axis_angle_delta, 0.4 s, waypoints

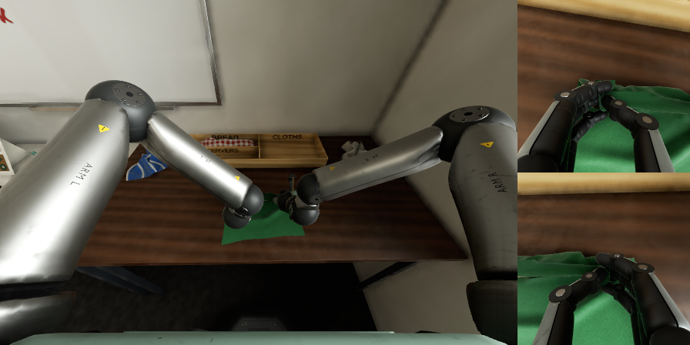R 545 -99 46, 70 9 -71, 12 -99 -1, 0, tips 0 -5 143, 23 -1 143, 0 11 148, -23 1 143. L 536 74 45, 70 7 -71, 11 -99 0, 0, tips 0 5 143, 23 2 143, 0 -11 148, -23 0 144. Base. Head 0 46. Camera 136 -1 614, 69 0 -72, 0 -100 0

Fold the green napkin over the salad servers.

right position: -0.5 0.0 -0.7; rotation: -0.79 -0.05 -0.61 0.3; thumb: 0.0 1.1 -0.6; index: 0.0 0.1 0.0; middle: 0.0 -1.1 -0.5; ring: 0.0 -0.1 0.0
left position: -0.6 -0.1 -0.7; rotation: 0.83 0.29 0.48 0.5; thumb: 0.0 -1.1 -0.6; index: 0.0 0.0 0.0; middle: 0.0 1.2 -0.6; ring: 0.0 -0.1 -0.1
base: 0.0 0.0 0.0
